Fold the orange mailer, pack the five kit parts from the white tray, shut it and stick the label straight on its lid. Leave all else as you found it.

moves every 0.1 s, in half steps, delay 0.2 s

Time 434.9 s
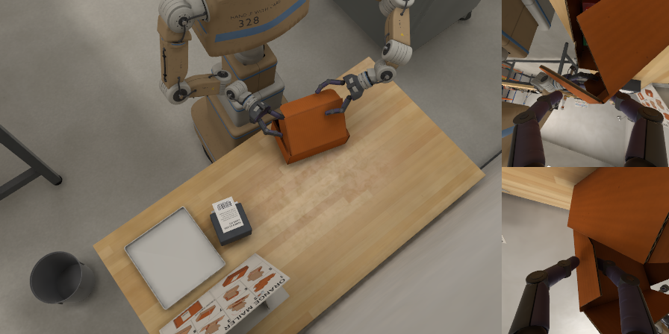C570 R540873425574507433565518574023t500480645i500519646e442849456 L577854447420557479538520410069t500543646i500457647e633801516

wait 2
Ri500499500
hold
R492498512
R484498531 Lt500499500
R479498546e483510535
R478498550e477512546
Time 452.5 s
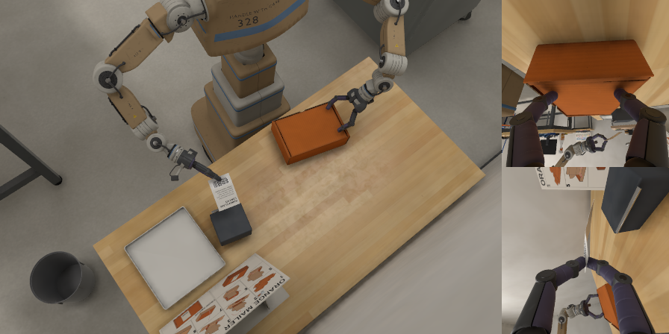C570 R488859379586521454490596525000t500495645i500506645e397806441 L592880443443579476537498407085t500552647i500450647e629804511

R574500564502500501500
R572500564502500501500
R572498564 Lt500504499
R573498563502500501500e529540494
R574498564 Lt500503499
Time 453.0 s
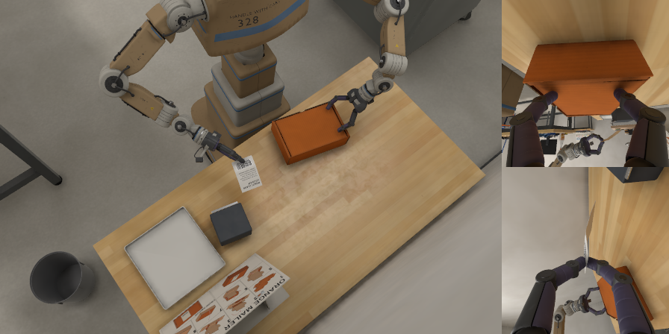C570 R508859396586522453489596526000t500495645i500506645e400814441 L592880443443579476536498407085t500551646i500450647e629804511

R574498561503500500500
R573500563504500501500
R572500564
R572498564502500501500
R574498564
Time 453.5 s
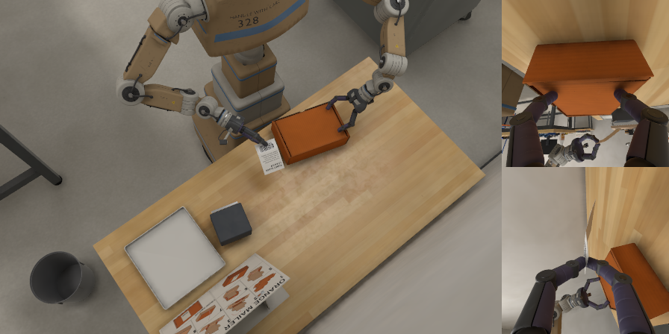C570 R528860412585524454488595528000t500495645i500506645e412828442 L592880443443579476536498407085t500552646i500450647e629804511

R574498564502502501500 Lt500503501
R574500564503502500500
R573498565503500500500
R570500563502500501500e581542538 Lt500502500
R571500561502502501500
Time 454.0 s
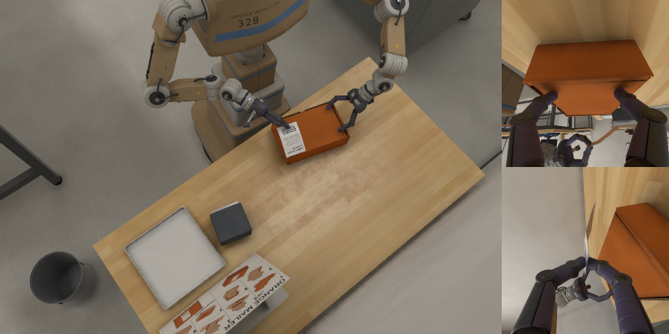C570 R546860428585525454488595530000t500495645i500506645e431845451 L592880443443579476536498407085t500552646i500450647e629804511

R568498559
R541498538502500501500
hold
hold
hold
